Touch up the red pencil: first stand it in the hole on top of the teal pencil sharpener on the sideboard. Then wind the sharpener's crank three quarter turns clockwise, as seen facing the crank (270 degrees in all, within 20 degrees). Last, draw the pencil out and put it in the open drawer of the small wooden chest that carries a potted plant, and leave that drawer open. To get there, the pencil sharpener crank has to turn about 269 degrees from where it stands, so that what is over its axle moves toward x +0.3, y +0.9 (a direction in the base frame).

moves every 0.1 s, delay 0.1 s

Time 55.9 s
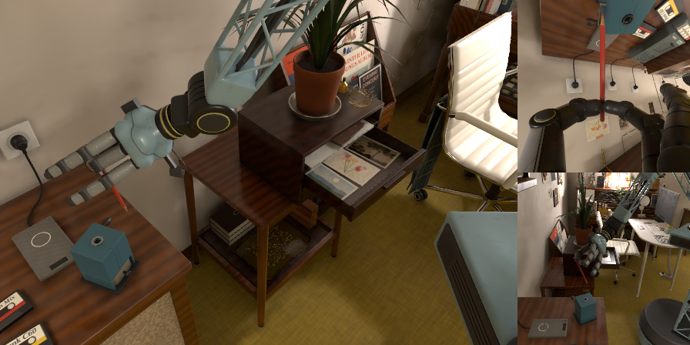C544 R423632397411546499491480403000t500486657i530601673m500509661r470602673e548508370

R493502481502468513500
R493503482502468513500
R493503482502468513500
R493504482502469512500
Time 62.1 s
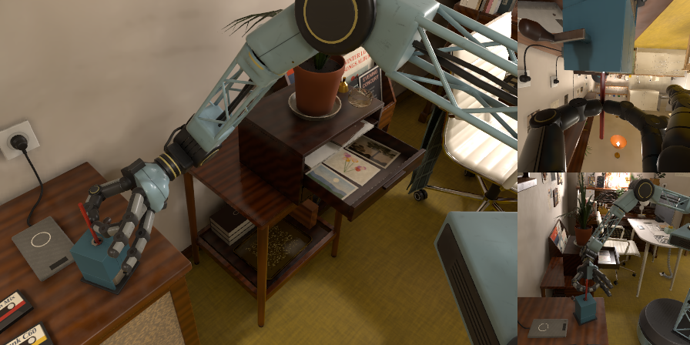C544 R420661380430521432569499428000t500485658i530610668m500509661r470610667e534557395

R506495506507496495500t500496500i500507496m500506499r500506496
R509493509510494493500t500493500i500510494m500509499r500510493
R511494511512492491500t500490500i500510493m500511499r500510492
R509494513513491490500t500489500i500507494m500511500r500508494
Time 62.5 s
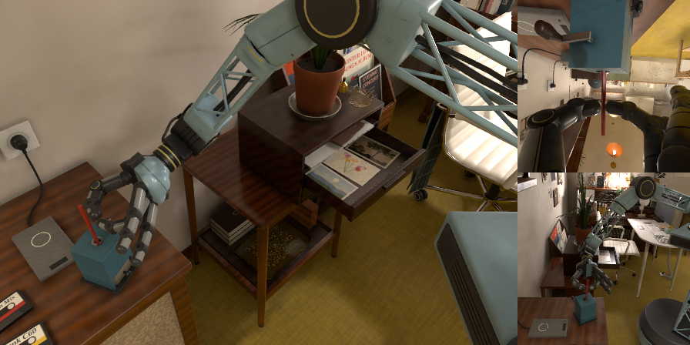C544 R423660383436533430574502433012t500480658i530618662m500516660r470618663e534550391

R507497513513491489500t500488502i500504496m500511500r500505496
R503500513514491489500t500491500i500505496m500509500
R500505513514491489500t500495500i500503497
R495510513514491489500t500499499i500504496r500503497
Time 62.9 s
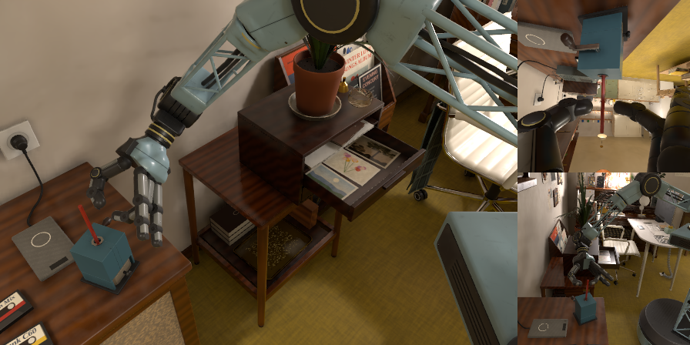C544 R425660389451554432582502443037t500468658i530622659m500528660r470622660e530548383

R491515513514492489500i500502498
R489517513514492490500
R489518514514491490500
R489520513514491490500
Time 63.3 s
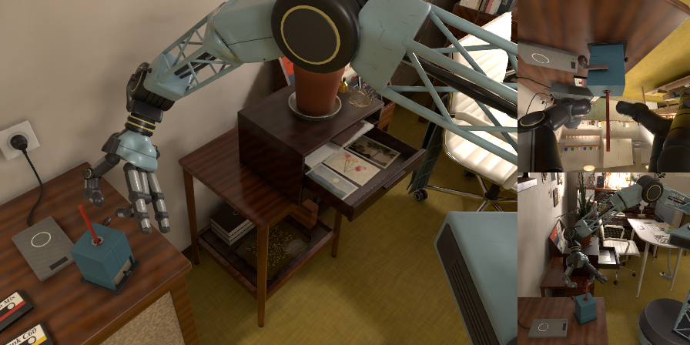C544 R422666395469573439589500454039t500468657i530625657m500530660r470622659e523558377

R490523510514492490500
R494522506511494492500
R497518502507496495500
R499511501504498498500
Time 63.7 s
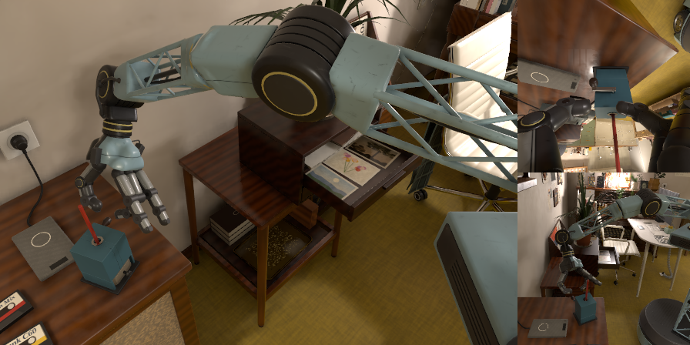C544 R419675399485585449593495464039t500468657i530625657m500530660r470622659e518572374

hold
R500500499501500500500
hold
hold
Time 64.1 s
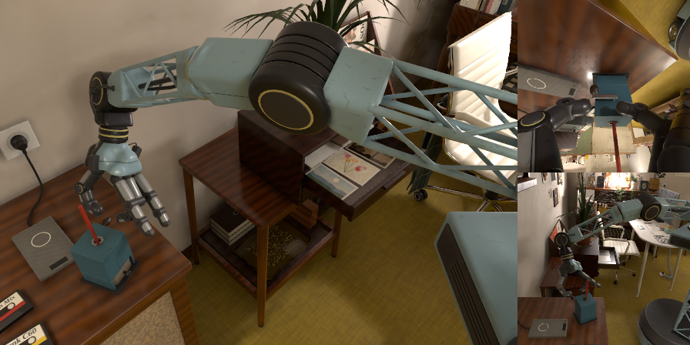C544 R419677399486586452593495465039t500468657i530625657m500530660r470622659e518573373

R500507499t500504500m500497500r500503497
R500513499t500505500m500495500
R500517499m500495500
R499516500t500503501m500495500r500503497
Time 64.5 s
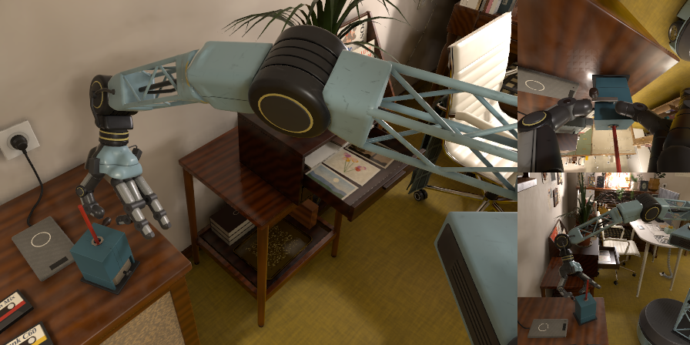C544 R419680398487587452593495465032t500471657i530625657m500526660r470622660e518577373

R501516500t500502501m500496500
R503517499t500503500
R504515498t500499500m500499500
R506514497t500500499i500498502m500497499r500502498
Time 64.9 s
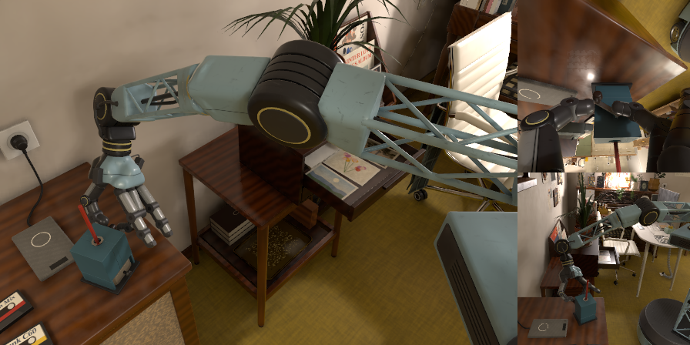C544 R419687398486586452593495465025t500474658i530625657m500522660r470621660e517581373

R508514497t500500499i500493506m500496498r500499500
R509513497t500504499i500493506m500494498r500498502
R511511496t500503499i500493506m500496499r500499501
R512510496t500503499i500494505m500497499r500500499
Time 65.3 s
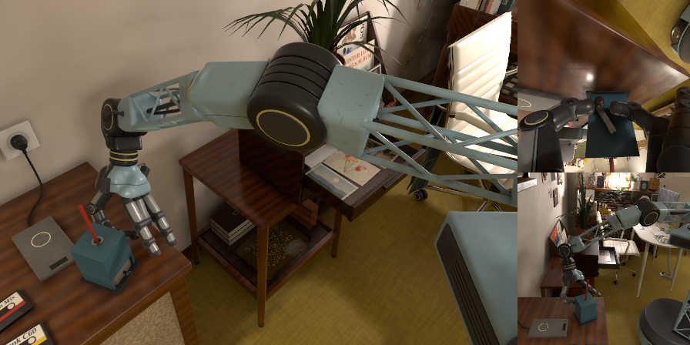C544 R423693397486586452593495465020t500475657i530619662m500518658r470616664e517579372

R513508495t500501501i500507494m500505502r500505496
R514506495t500501501i500508493m500505502r500508493
R515503495t500501501
R516500495t500501501i500503497
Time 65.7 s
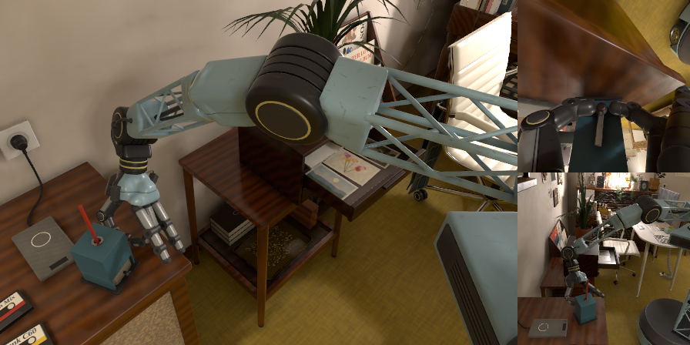C544 R428696395486586452593495465021t500476658i530623659m500520660r470622659e517574371

R516497495r500503497
R515495494t500501500
R513492495
R512489495e504479498
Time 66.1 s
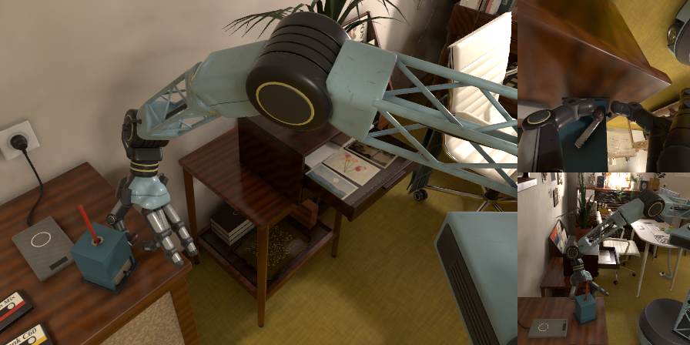C544 R434695393486586452593495464022t500476659i530624657m500521660r470622659e517566369

R510487496r500504496
R507486498t500501499
R498490501
R490495505
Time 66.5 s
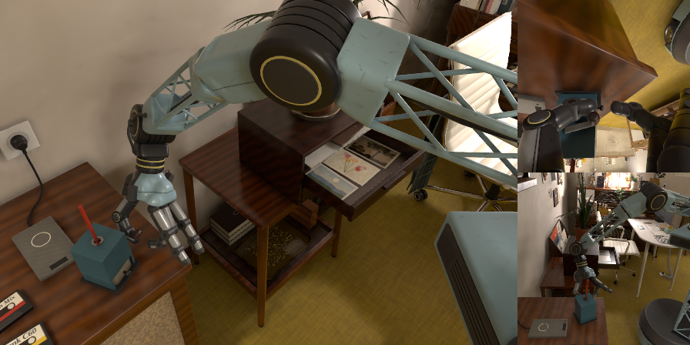C544 R437690392486586452593495464022t500476658i530624657m500521660r470622659e519560368

R485499507t500501499
R486499506
R491493503t500499500
R497486502t500499500
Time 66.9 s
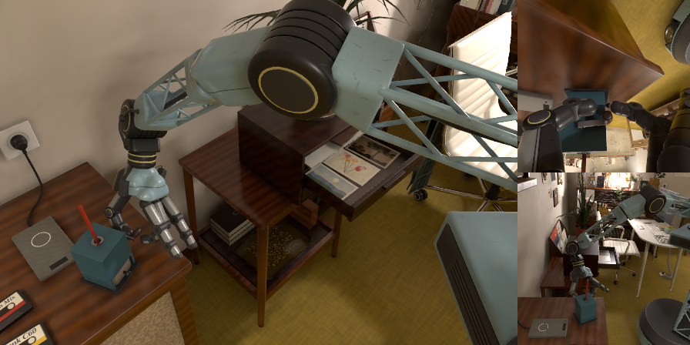C544 R432689394487587452593495465021t500477658i530624657m500521660r470622659e518565370

R499482501
R497482501
R495483502
R493485503m500498499
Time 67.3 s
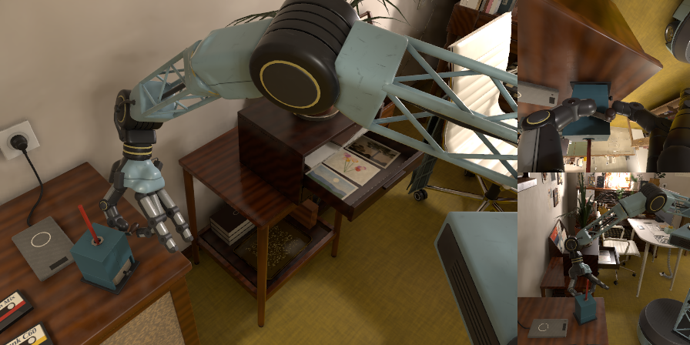C544 R431683394486587452593495465024t500476658i530624657m500523661r470622659e518561369

R491485504
R490487504m500497499
R488489504
R488491504
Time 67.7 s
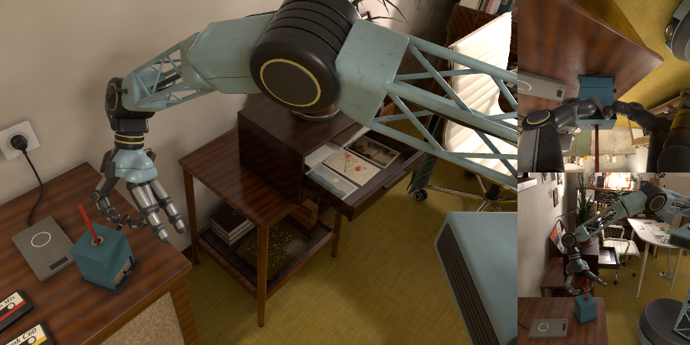C544 R427677396486587452593495465023t500476658i530624657m500522660r470622659e518562370

R492495503m500498499
hold
hold
hold
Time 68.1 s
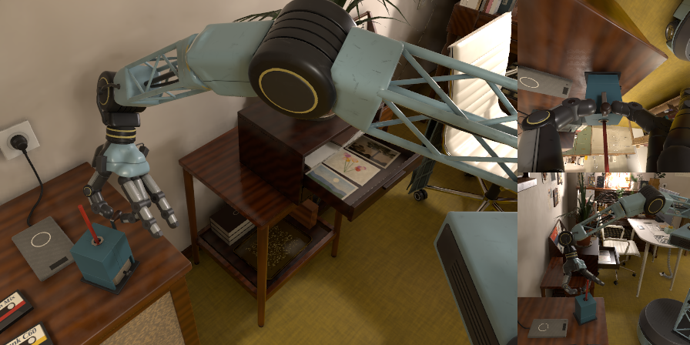C544 R424675397487587452593495465022t500476658i530624657m500521660r470622659e518564370

hold
R501491500497499501500t500497500m500503499
R502483499494497503500
R499475493491495505500m500503500
R496473484488493507500m500502501
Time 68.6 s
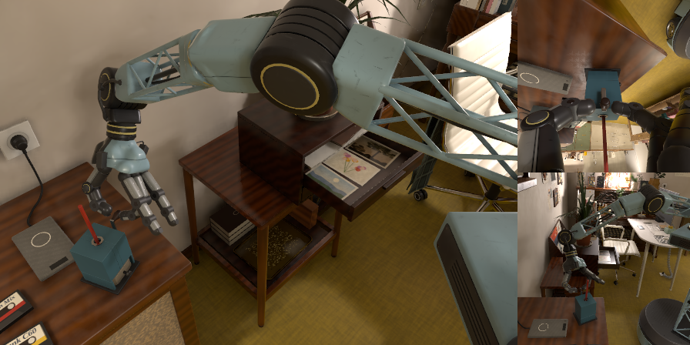C544 R425671396486583447594496467026t500474658i530624657m500523659r470622659e520563373

R492473477486493507500
R492477475486493507500
R492483473487494506500
R494490474489495505500
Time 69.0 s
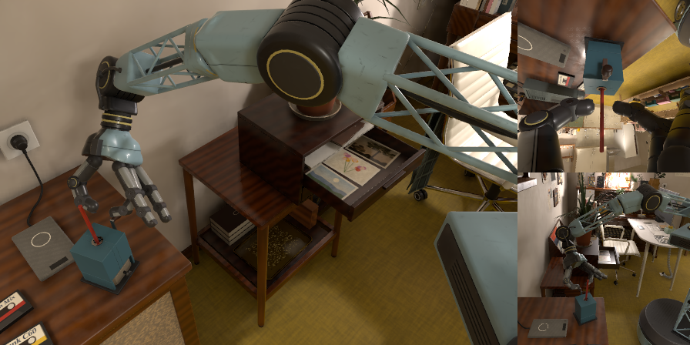C544 R421660387484571432597500477028t500473657i530624657m500524660r470622659e521564376

R496496479493496504500
R498500485495498503500
R499500491
hold
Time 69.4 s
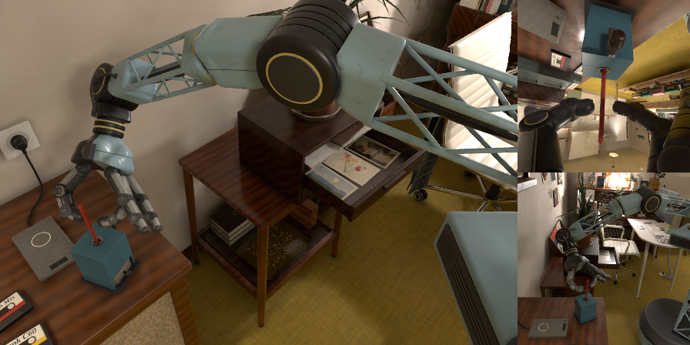C544 R420659378484564425598503481028t500473658i530624657m500524660r470622659e521566376

hold
hold
Rt500502500m500498500r500503498
R500499499t500506500m500495500
hold
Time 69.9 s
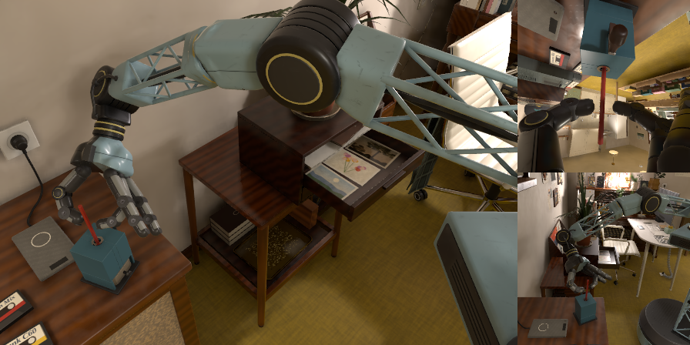C544 R419658378484563424598503481024t500475657i530624657m500522660r470624658e521566376

Rm500495500
Rt500503500m500495500
Rm500495500
Rt500503500m500495500
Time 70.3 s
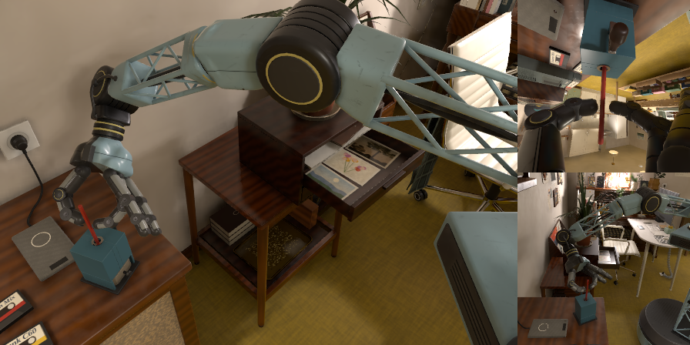C544 R419658378484563424598503481015t500479658i530624657m500517660r470625657e521566376

Rt500504500m500495500
Rt500504500m500495500
Rt500504500m500495500
Rt500504500m500495500
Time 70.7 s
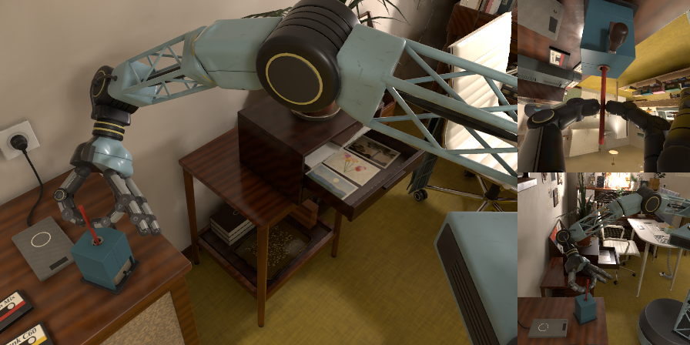C544 R419658378484563424598503481006t500483658i530624657m500511660r470625657e521566376

Rt500500499m500498499r500499501
Rt500502498i500495504m500496497r500495505
Ri500493506m500495496r500493506
R500496500t500504498i500492506m500494497r500493506
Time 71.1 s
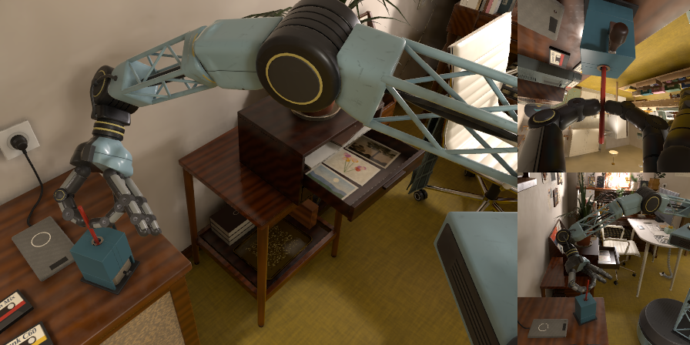C544 R419658378484563424598503481003t500483658i530622659m500510660r470622659e521566376

R501491499i500492506r500492506
R501485499i500492506r500492506
R501481499i500492505r500492506
R500477499i500492505r500492505
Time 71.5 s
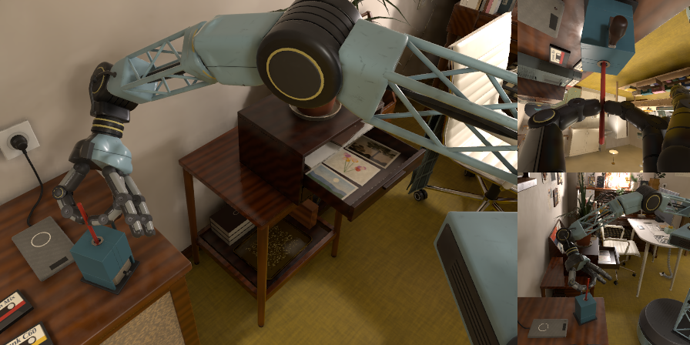C544 R419654378484563424598503481003t500484658i530612667m500510660r470612667e521562376

R501475499i500492505r500493505
R500473499500499500500i500492505r500495503
R500474500i500492504r500496502
R500484500i500492504r500500499
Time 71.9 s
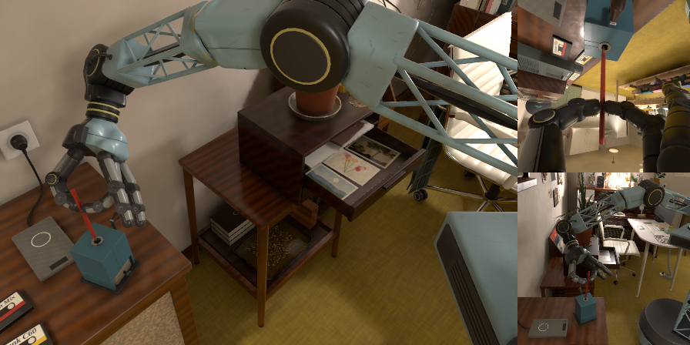C544 R420644378484563424598503482003t500484658i530602673m500510660r470604672e522556374

Ri500494503r500498501
Rr500496502
Ri500498501r500494503
R503499501
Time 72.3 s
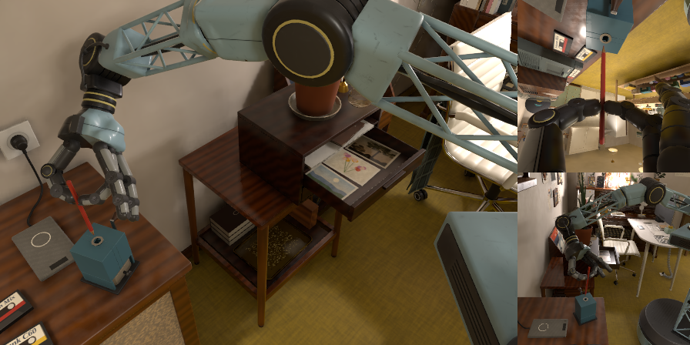C544 R419641378484563424598503482003t500484658i530595676m500510660r470601674e522555374

R513495505503498501500
R525491510508496503500r500497501e511463496
R538489514512493504500
R548491517515492504500
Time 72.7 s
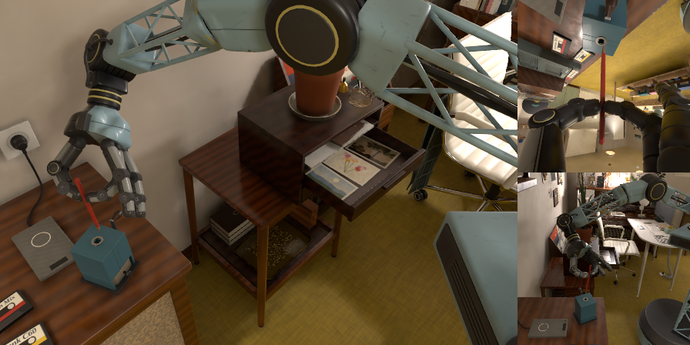C544 R429639381485569429599508488003t500484658i530595676m500510660r470596676e527542373

R551499519515492503500
R552505520515492503500
R552510521514492503500
R552511520514492503500
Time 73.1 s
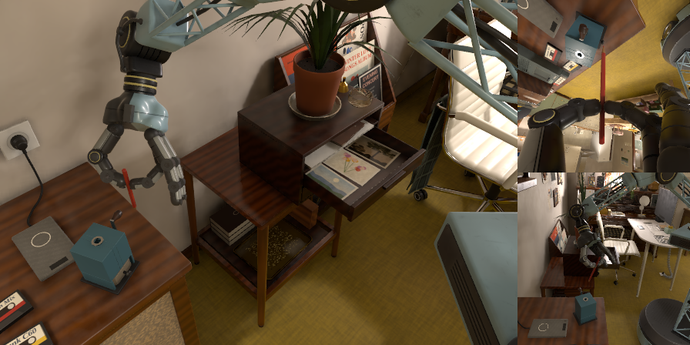C544 R447640389487580442599515499003t500484658i530595676m500510660r470595676e535523367

R552512520514492502500
R551512520514492502500
R551513520513493502500
R552513520513493503500
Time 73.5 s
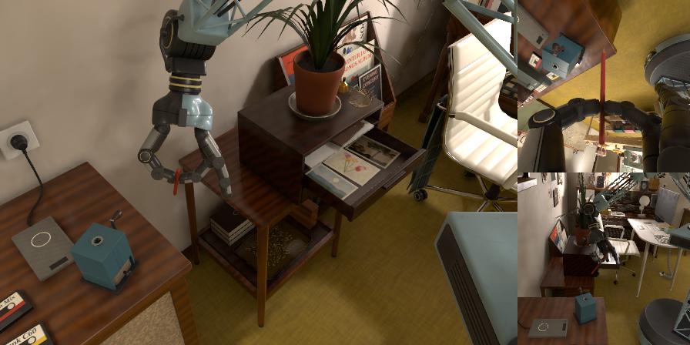C544 R468646397488589456597519513003t500484658i530595676m500510660r470595676e542511364

R552513520514493503500
R552512519514492503500
R552512519514493503500
R552513520514493503500
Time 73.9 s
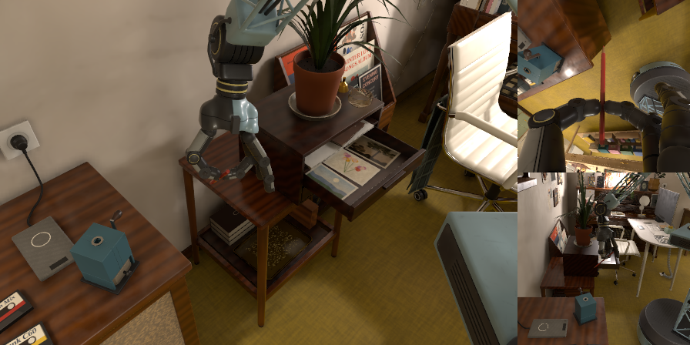C544 R489651405487595472594521526003t500484658i530595676m500510660r470595676e551502363

R552513519513493502500
R551513519513493502500
R551513519513493503500
R551512519513493503500
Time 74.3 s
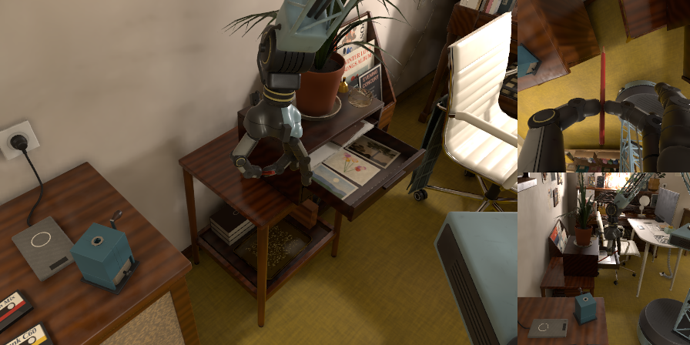C544 R510657414484598488590520539003t500484658i530595676m500510660r470595676e561495367

R545511517512494503500
R537509513510495502500e521493514
R533509511508496502500e521495516
R528507510507497501500e522496518
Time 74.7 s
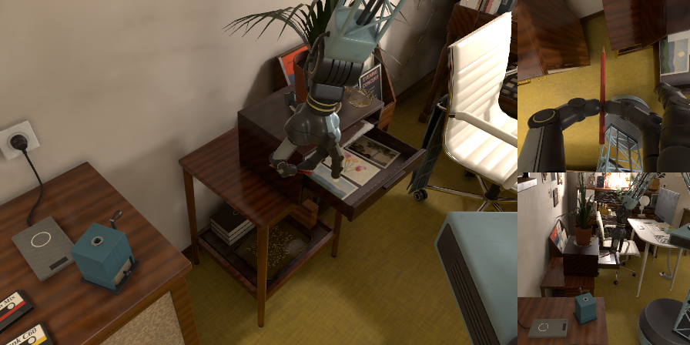C544 R527661421480598502585517550003t500484658i530595676m500510660r470595676e571492374

R523506509505498501500e522497520
R518505508504498501500e522498520
R517506506504498501500e524500521
R518505507505498501500e529500523
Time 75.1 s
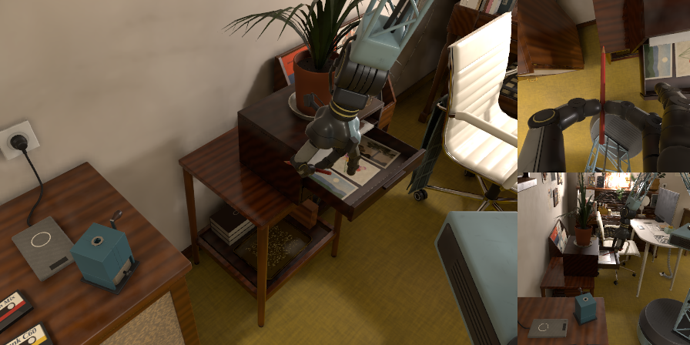C544 R536664425478597508583514554003t500484658i530595676m500510660r470595676e581491383

R519505507504498501500e532501526
R519506509504498501500e534503528
R519507510504498501500
R520507510504498500500
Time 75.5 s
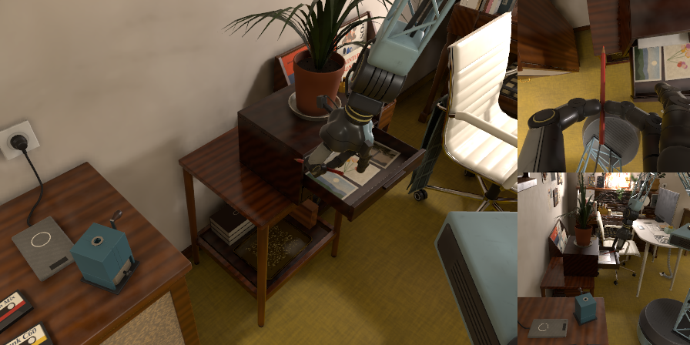C544 R544667428477596514581511558003t500484658i530595676m500510660r470595676e594492393

R520506510504498500500e534508525
R522509512505498500500e536510527
R528513517506497500500e539514530
R533516522507497499500
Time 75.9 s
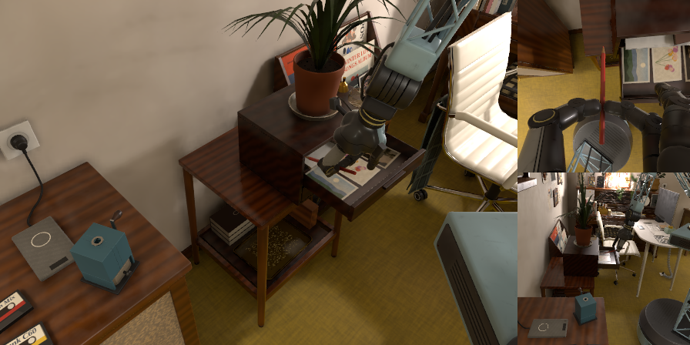C544 R553670433477595519579507561003t500484658i530595676m500510660r470595676e608496404

R536519526507497498500
R537521528507498497500
R536522530507499495500
R534523531506500494500
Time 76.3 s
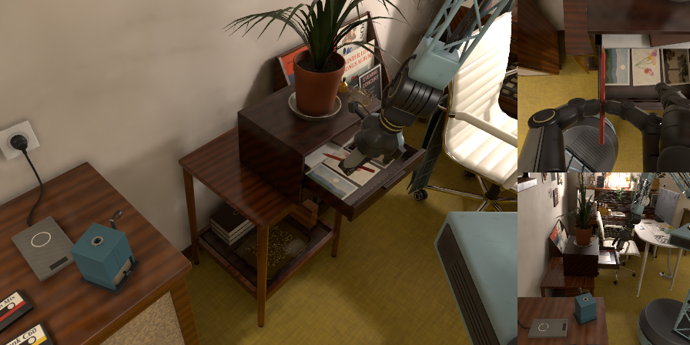C544 R568678445479594528577498564003t500484658i530595676m500510660r470595676e619505415

R532523532506500493500
R531523531505500493500
R525519526504500494500
R518514518503500495500
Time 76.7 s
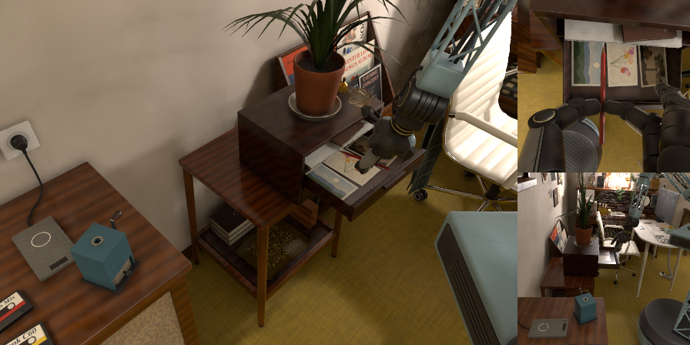C544 R582688459488593535575486564003t500484658i530595676m500510660r470595676e619513421

R510508511
R504503504
R501500501501501499500
hold
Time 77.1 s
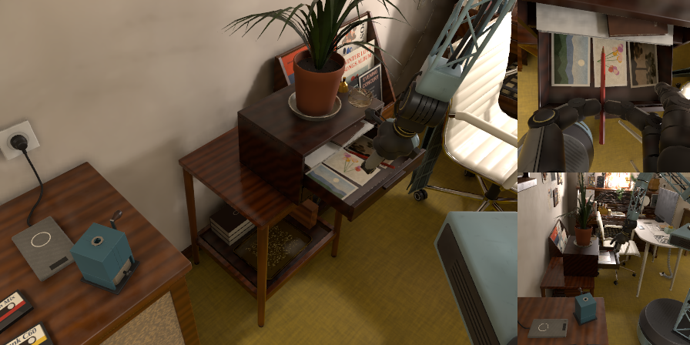C544 R584691462490593536575483564003t500484658i530595676m500510660r470595676e618515423

hold
hold
R499507502502500501500
R496515504503500502500
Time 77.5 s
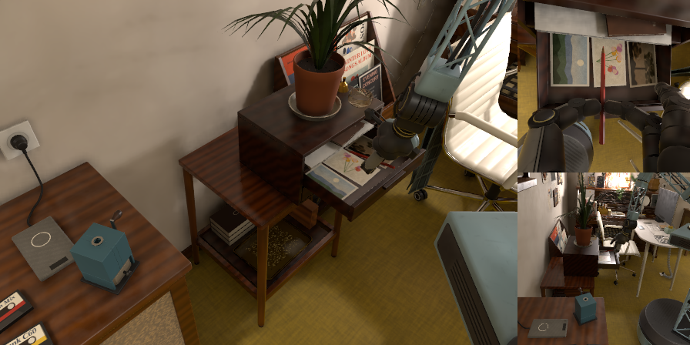C544 R584690462491592537575482563003t500484658i530595676m500510660r470595676e618516423

R494523507504501503500
R491525510504501503500
R487525512504500503500e513535522
R485523516505499504500e512534520
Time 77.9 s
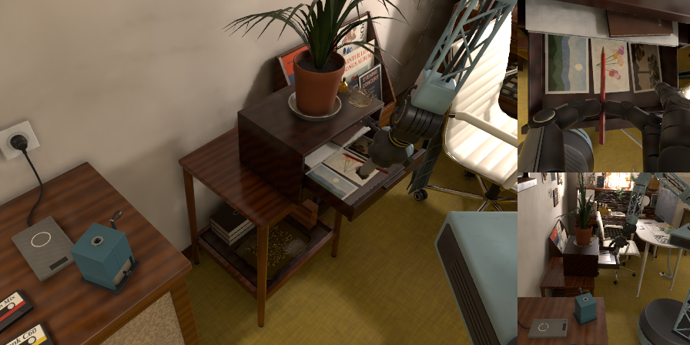C544 R581700465488590542576482562003t500484658i530595676m500510660r470595676e622528432

R486523517505499504500e510534518
R485523516505499504500
R487523513505499503500
R490521510505499503500
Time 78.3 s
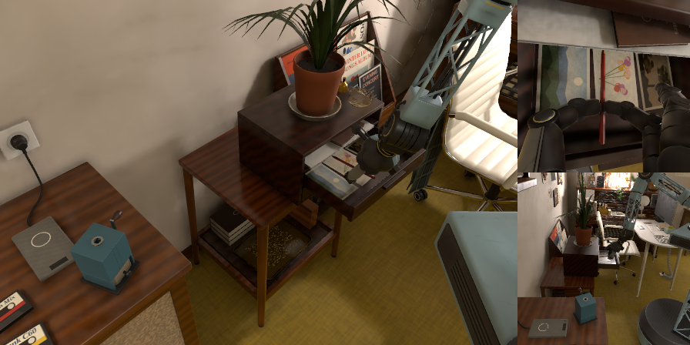C544 R575709472483587547577481562003t500484658i530595676m500510660r470595676e624541438

R494516506
R498511502
hold
hold
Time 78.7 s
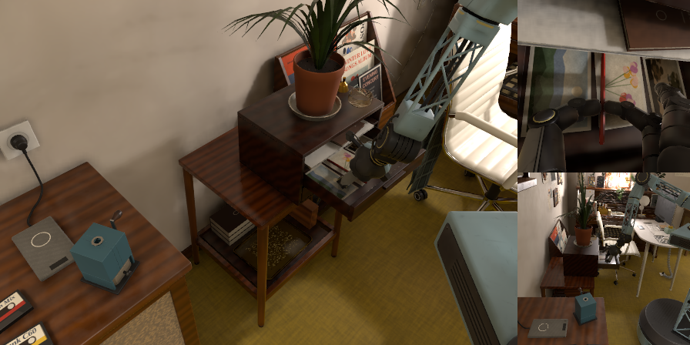C544 R573715474482585550576480561003t500484658i530595676m500510660r470597675e624547441

hold
Rt500502499m500495497r500498501
Rt500501500m500498499r500499500
R500500500t500499500m500501500r500501500
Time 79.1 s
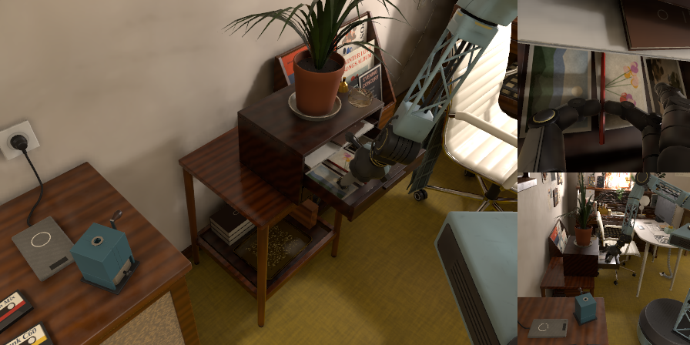C544 R573715474482584550576480561003t500484658i530595676m500510660r470597675e624547441

R501498499r500500501
R502490498499500501500t500499500m500501500r500499500
R505481496t500499500r500499500
R507471493499500500500t500496500m500503500
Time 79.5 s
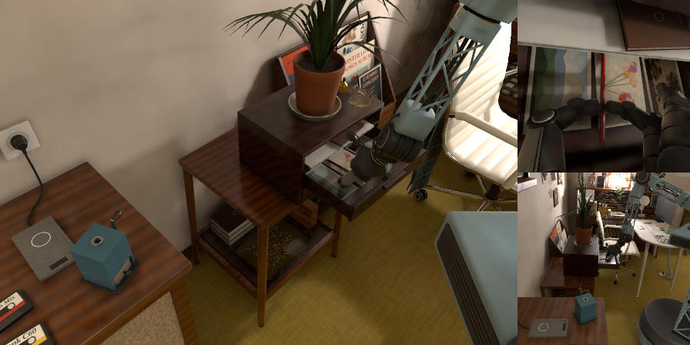C544 R573711474481585550577481561006t500482658i530595676m500511660r470597675e625544439

R509464489498500499500t500493500i500510495m500508500r500510495e505461483
R511458486497501498500t500491500i500519490m500511500r500518490e502453477
R514454483496501498500t500490500i500520488m500512500r500519488
R515453481496501497500t500488502i500514490m500512500r500516489
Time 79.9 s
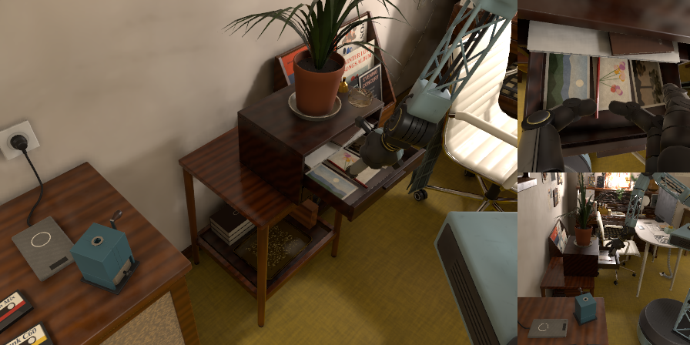C544 R578695468483587547577481562025t500474658i530613667m500522660r470613666e627525431

R515454481496501497500t500488502i500510492m500512500r500511492
R512460483496501497500t500488507i500512490m500512504r500506495
R510468487496501498500t500489510i500510492m500511509r500502498
R505482493t500494507r500503497
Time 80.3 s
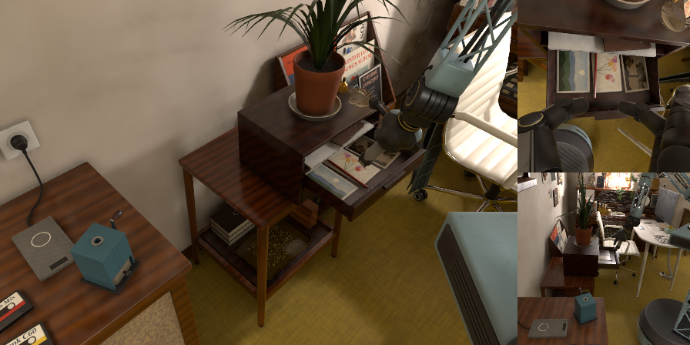C544 R583678461487589543577482561054t500460665i530623658m500537665r470621660e625506417

Rt500499502r500504496
Rt500500499m500501501
Rt500498500
Rt500501498r500505496
